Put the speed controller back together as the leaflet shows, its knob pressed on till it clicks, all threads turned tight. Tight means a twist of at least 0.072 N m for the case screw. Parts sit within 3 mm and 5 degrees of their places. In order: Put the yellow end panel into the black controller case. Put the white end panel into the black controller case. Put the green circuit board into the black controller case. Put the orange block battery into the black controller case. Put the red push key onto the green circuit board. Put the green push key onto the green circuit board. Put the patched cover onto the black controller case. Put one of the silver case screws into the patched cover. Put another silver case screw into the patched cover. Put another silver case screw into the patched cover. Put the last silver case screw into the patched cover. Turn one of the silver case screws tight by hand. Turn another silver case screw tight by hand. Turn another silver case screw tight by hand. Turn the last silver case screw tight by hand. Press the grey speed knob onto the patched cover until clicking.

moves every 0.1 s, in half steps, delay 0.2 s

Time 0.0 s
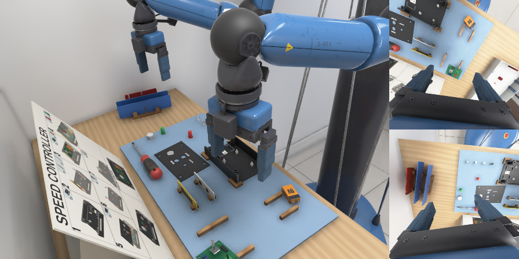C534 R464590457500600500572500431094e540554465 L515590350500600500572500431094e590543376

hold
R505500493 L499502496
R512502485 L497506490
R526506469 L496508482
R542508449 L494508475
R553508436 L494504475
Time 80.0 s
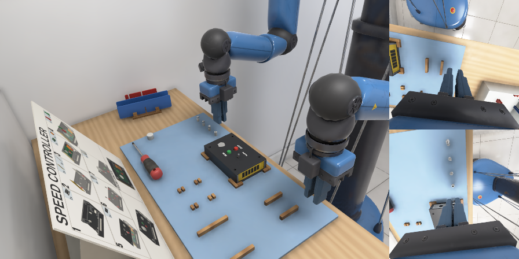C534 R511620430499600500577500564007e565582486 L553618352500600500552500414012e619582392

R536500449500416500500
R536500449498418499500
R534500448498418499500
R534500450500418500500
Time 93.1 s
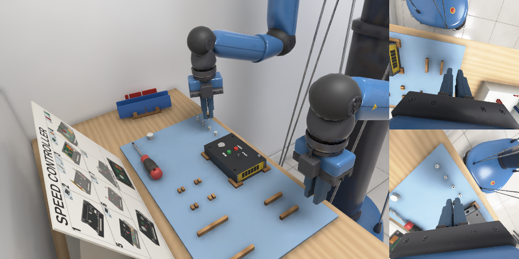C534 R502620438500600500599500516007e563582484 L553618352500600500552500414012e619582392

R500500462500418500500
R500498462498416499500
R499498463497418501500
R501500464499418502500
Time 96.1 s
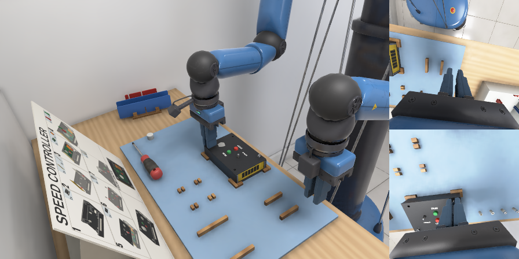C534 R501626412500600500443500582007e553580472 L553618352500600500552500414012e619582392

R500502500
hold
hold
R500502500500520500500
R500502500500544500500
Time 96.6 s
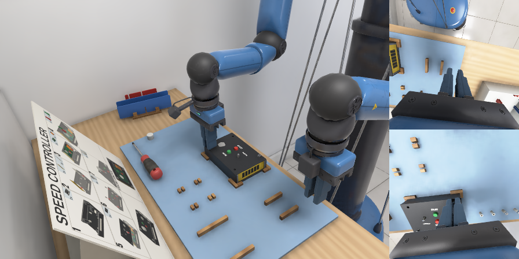C534 R501627412500600500443500582007e553580472 L553618352500600500552500414012e619582392

R500502500500572500500
R500502500500598500500
R500502500500608500500
R500502500500608500500
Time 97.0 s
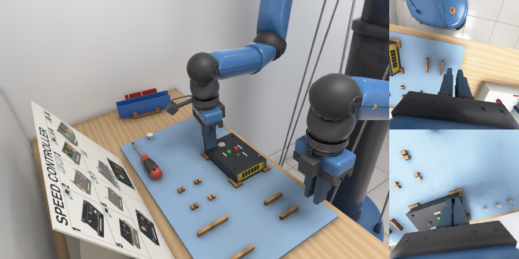C534 R501627412500600500472500596007e553580472 L553618352500600500552500414012e619582392

R500502500500610500500
R500502500500610500500
R500502500500610500500
R500502500500610500500
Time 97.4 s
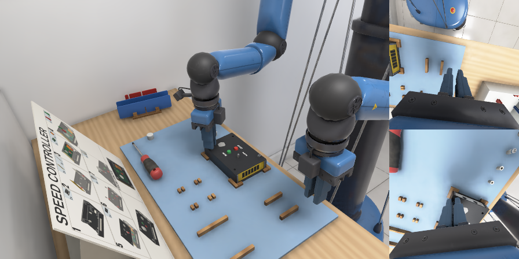C534 R501627412500600500552500586007e553580472 L553618352500600500552500414012e619582392

R500502500500608500500
R500502500500608500500
R500502500500610500500
R500502500501610498500
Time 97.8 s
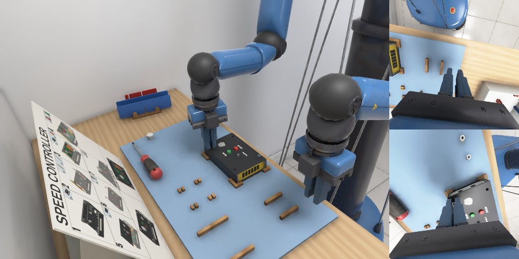C534 R501627412500600500598500520007e553580472 L553618352500600500552500414012e619582392

R500502500501610498500
R500502500500610500500
R500502500500610500500
R500502500500610500500
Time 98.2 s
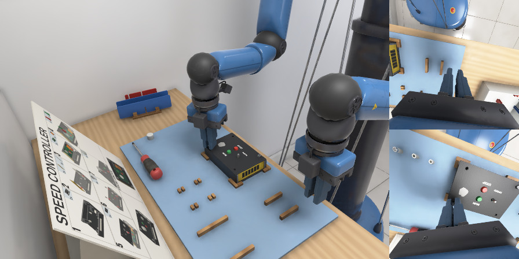C534 R501627412500600500581500441007e553580472 L553618352500600500552500414012e619582392

R500502500500610500500
R500502500500610500500
R500502500500610500500
R500502500500610500500
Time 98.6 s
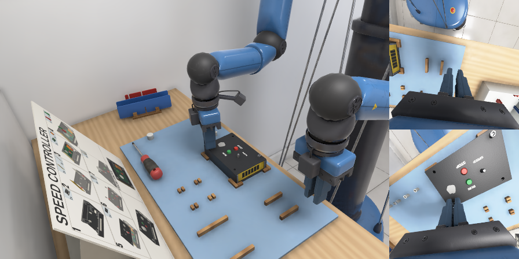C534 R501627412500600500521500402007e553580472 L553618352500600500552500414012e619582392

R500502500500608500500
R500502500500608500500
R500502500500610500500
R500502500500610500500
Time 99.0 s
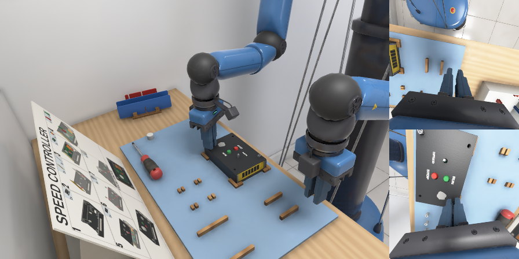C534 R501627412500600500434500425007e553580472 L553618352500600500552500414012e619582392

R500502500500610500500
R500502500500606500500
R500502500500582500500
R500502500500556500500
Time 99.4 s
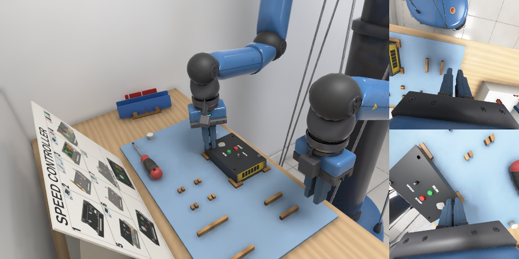C534 R501627412500600500400500499007e553580472 L553618352500600500552500414012e619582392

R500502500500530500500
R500502500500510500500
hold
hold
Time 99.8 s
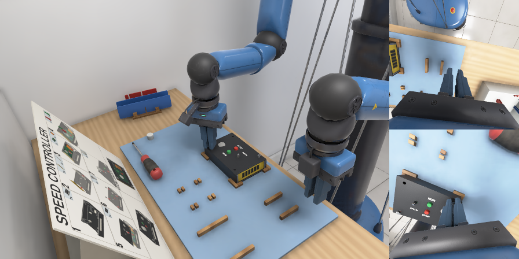C534 R501627412500600500409500542007e553580472 L553618352500600500552500414012e619582392

R500502500500500500517
hold
hold
hold
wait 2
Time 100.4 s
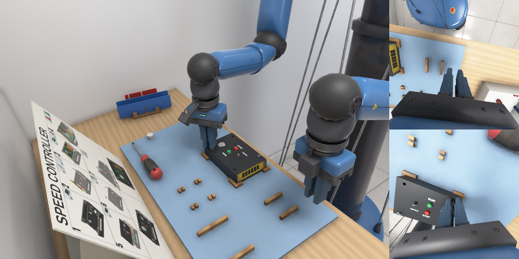C534 R501627412500600500410500543017e553580472 L553618352500600500552500414012e619582392

R500490500
R501474503500498500500
R500466509500484500500
R497468519500462500500
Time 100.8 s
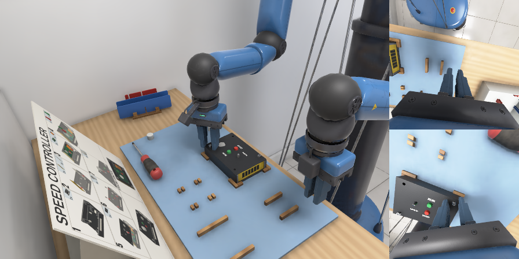C534 R501627412500600500410500543024e553580472 L553618352500600500552500414012e619582392

R497476528500442500500
R496488534500430500500
R496498537500422500500
R497502539500416500500
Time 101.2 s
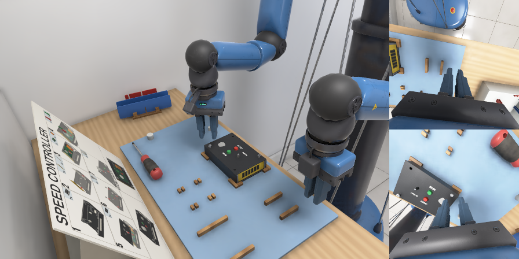C534 R501620416500600500401500517024e553581473 L553618352500600500552500414012e619582392

R496502541500414500500
R494502542502412501500
R494502542502410501500
R496502541500412500500
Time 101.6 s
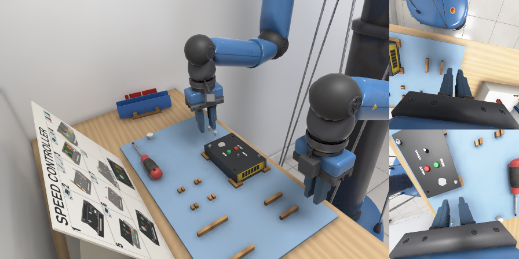C534 R500620424500600499410500456024e557581478 L553618352500600500552500414012e619582392

R496500541500412500500
R496500541502412501500
R494500540502412501500
R496502541500412500500
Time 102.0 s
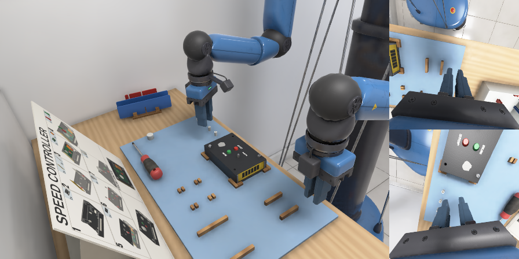C534 R499620434500600499458499409024e560582481 L553618352500600500552500414012e619582392

R495502543500412500500
R494502542502412501500
R494502540502414501500
R496500537502420501500
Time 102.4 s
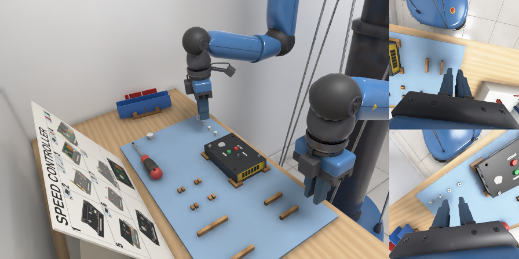C534 R498621443500600499524499403024e564582484 L553618352500600500552500414012e619582392

R497512530500432500500
R498534524500448500500
R499542515502468501500
R499536506502486501500
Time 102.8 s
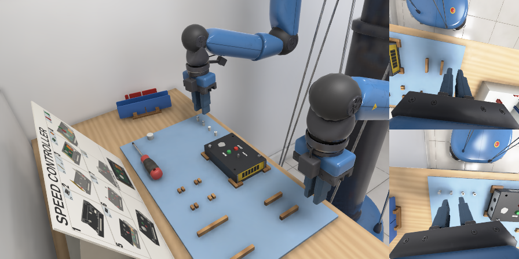C534 R497621450500600500571500429024e567582486 L553618352500600500552500414012e619582392

R499522502
R500508500
hold
hold
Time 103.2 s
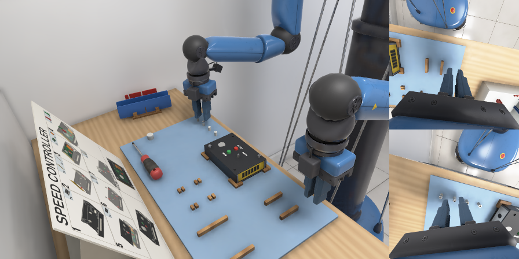C534 R497629453500600500584500445024e568582487 L553618352500600500552500414012e619582392

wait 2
R500508500
R501516498
R503518499
R502516501
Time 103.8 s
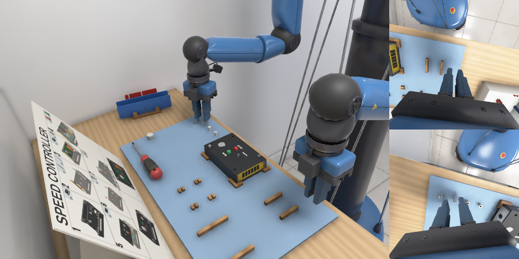C534 R497630453500600500584500445024e569582487 L553618352500600500552500414012e619582392

R500508500
hold
hold
R500500500500500500476
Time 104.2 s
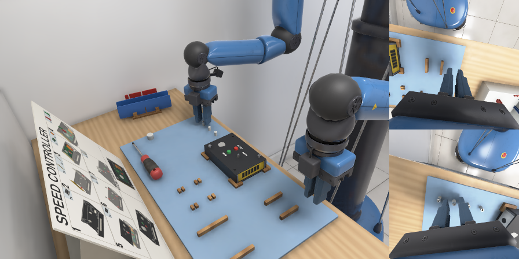C534 R497634453500600500584500445024e569582487 L553618352500600500552500414012e619582392

hold
hold
hold
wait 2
R500492500
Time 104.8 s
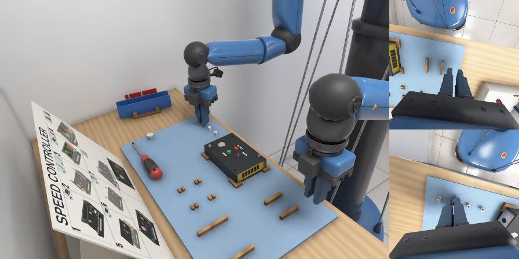C534 R497634453500600500584500445008e569582487 L553618352500600500552500414012e619582392

R500480500
R500458500500492500500
R501434498500480500500
R504426488500464500500
R511454472500448500500
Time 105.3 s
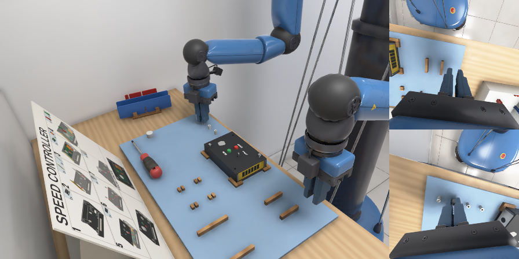C534 R497631453500600500585500447008e569582487 L553618352500600500552500414012e619582392

R514484457500438500500
R516498449501432498500
R517500443501426498500
R518498437498420499500
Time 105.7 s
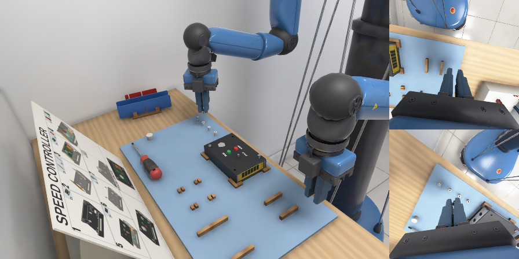C534 R499620447499600500598501481007e566582485 L554618352500600500552500414012e619582392

R521498434498418499500
R521500434498418499500
R520500433498418499500
R520500433498418499500
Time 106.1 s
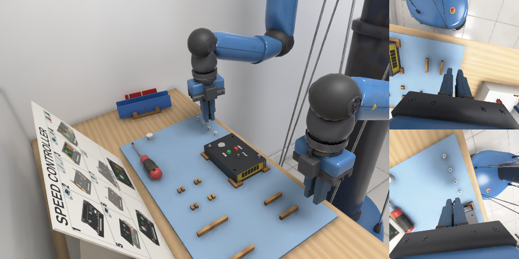C534 R503620433500600501592500540007e562582483 L553618352500600500552500414012e619582392

R519500435500418500500
R519498435500416500500
R521498434498416499500
R521498434498418499500
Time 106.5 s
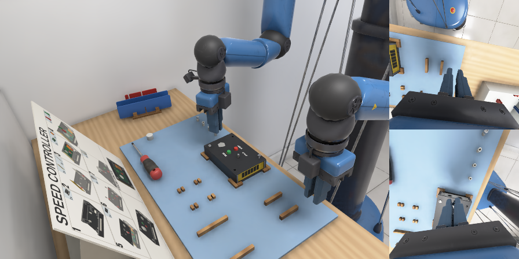C534 R507620419500600501550499587007e557581477 L553618352500600500552500414012e619582392

R519500435498418499500
R519500435498416499500
R520498436498420499500
R519498440499424502500
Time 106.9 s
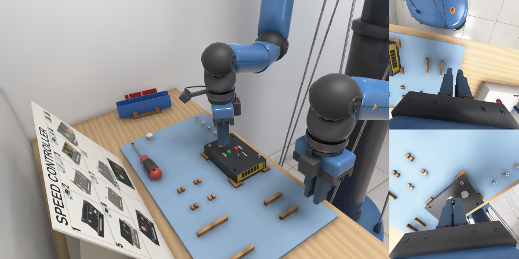C534 R511620404500600501488499599007e553580469 L553618352500600500552500414012e619582392

R516502449499434502500
R512510461498450499500
R509516475498468499500
R504520488500484500500
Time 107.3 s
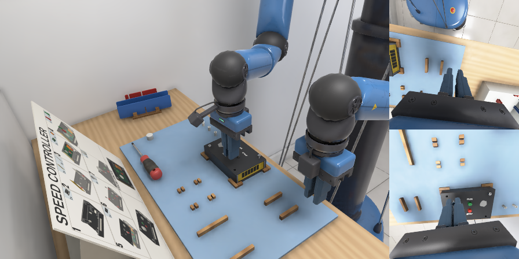C534 R515620391499600501436499577007e551578460 L553618352500600500552500414012e619582392

R502516496500494500500
hold
hold
hold
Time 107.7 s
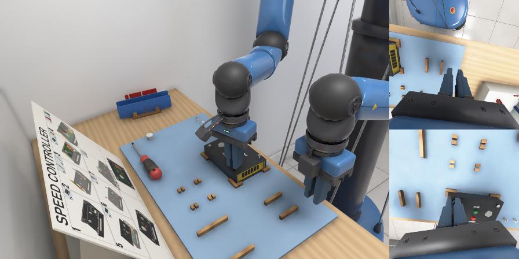C534 R516624387500600500424500565007e551577458 L553618352500600500552500414012e619582392

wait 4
R500500500
hold
R498502499
R497506501
R499506502
R500506500
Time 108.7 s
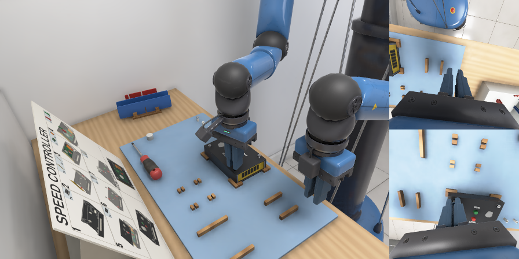C534 R516624387500600500424500565007e551577458 L553618352500600500552500414012e619582392

R500508500
R500510500
R500500500
hold
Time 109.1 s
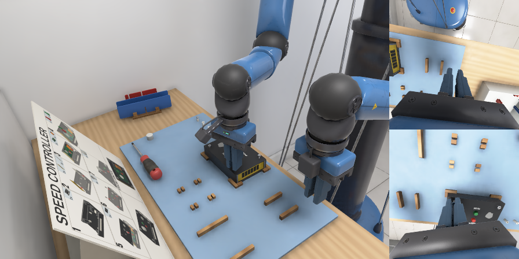C534 R516625387500600500424500565007e551577458 L553618352500600500552500414012e619582392

hold
hold
hold
hold
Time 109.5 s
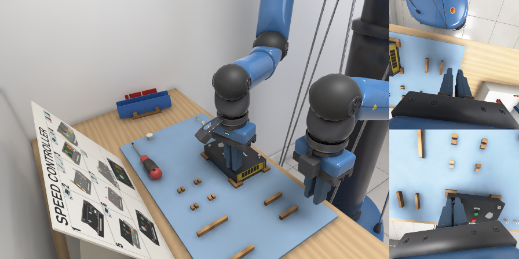C534 R516625387500600500424500565007e551577458 L553618352500600500552500414012e619582392

R502494501
R500490500
hold
hold
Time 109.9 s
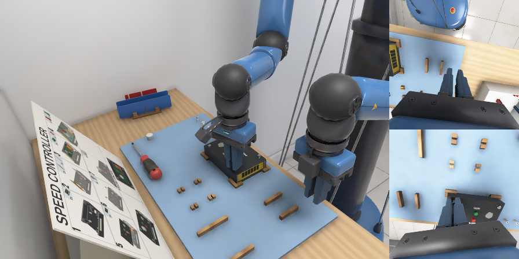C534 R516625387500600500424500565007e551577458 L553618352500600500552500414012e619582392

hold
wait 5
R503500499
R503502499
R500504500
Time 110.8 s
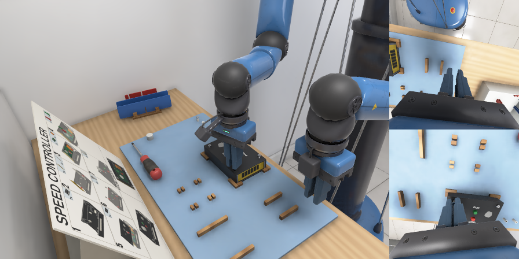C534 R516624387500600500424500565007e551577458 L553618352500600500552500414012e619582392

R500506500
R500508500
R500508500
R499508502
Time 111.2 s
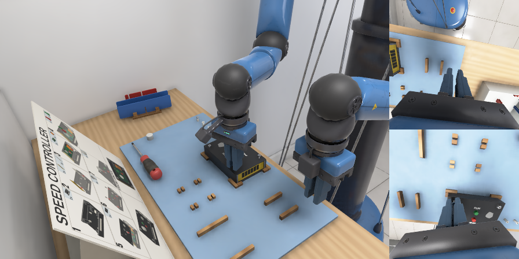C534 R516625387500600500424500565007e551577458 L553618352500600500552500414012e619582392

R501506503
R500500500
R500498500
hold
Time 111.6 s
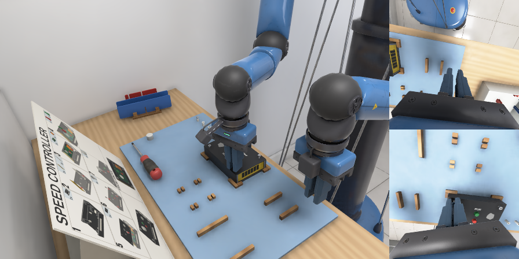C534 R516626387500600500424500565007e551577458 L554618352500600500552500414012e619582392

hold
hold
hold
R502494501
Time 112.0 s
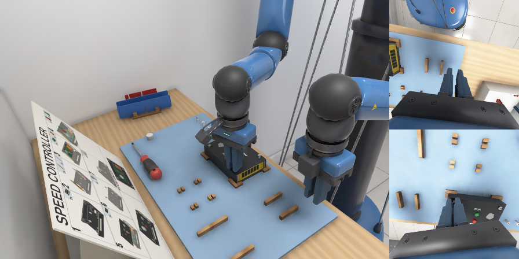C534 R516626387500600500424500565007e551577458 L553618352500600500552500414012e619582392

R500488500
R500490500
hold
hold
